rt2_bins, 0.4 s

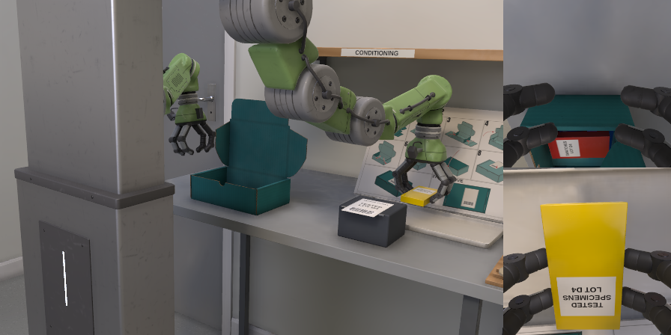R 637 -290 866, 0 0 -100, 4 100 0, 53, tips 19 -35 140, 18 34 136, -18 34 136, -18 -35 136. L 489 343 907, 0 -18 -98, 100 -3 0, 49, tips 18 33 131, 18 -33 131, -18 -32 131, -18 32 132. Base. Camera -608 -703 1211, 78 59 -22, 61 -79 2

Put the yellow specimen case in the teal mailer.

0 96 183 152 128 128 130 178 128 128 128 128 128 128 128 128 128 128 128 128 128 128 128 128 128 128 156 128 128 128 128 128 128 128 128 128 128 128 128 128 128 128
